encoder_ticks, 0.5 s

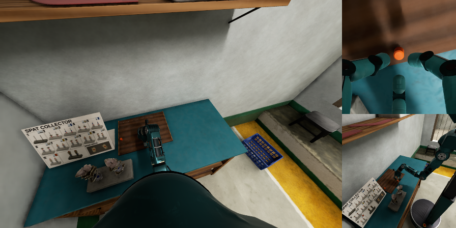R joints -10 13 94 29 -75 135, 505 126 69, 7 2 -100, -58 -81 -6, 29, tips 0 -23 152, 19 11 153, -20 11 152. Torso joints 777. Base. Camera 107 -7 828, 64 -6 -77, -10 -100 0
1937,2201,3123,2373,1196,3584,29,0,-23,152,19,11,153,-20,11,152,777,0,0,2048

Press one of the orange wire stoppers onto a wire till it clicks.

1936,2198,3035,2387,1276,3538,20,0,-18,152,14,8,153,-16,9,152,777,0,0,2048
